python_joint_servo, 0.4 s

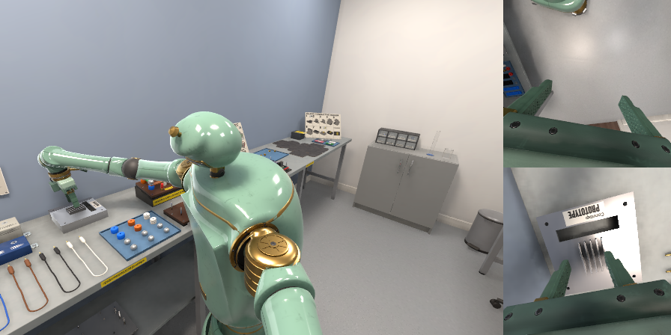R joints 80 58 -43 52 113 -140 17, 519 -603 76, -13 -6 -99, -37 93 -1, 56. L joints 101 72 -78 121 137 -122 92, 433 331 123, 1 0 -100, -1 100 0, 110. Torso joints 226. Base. Camera 334 519 627, -49 -79 -37, -86 50 7
right.servo_j([1.395, 1.019, -0.757, 0.914, 1.965, -2.448, 0.295])
right.gripper.move(0.056)
left.servo_j([1.766, 1.255, -1.365, 2.119, 2.383, -2.130, 1.610])
left.gripper.move(0.110)
torso.move(0.226)
base.move(0.000, 0.000, 0.000)

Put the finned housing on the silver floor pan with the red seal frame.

right.servo_j([1.332, 1.032, -0.757, 0.972, 1.973, -2.404, 0.306])
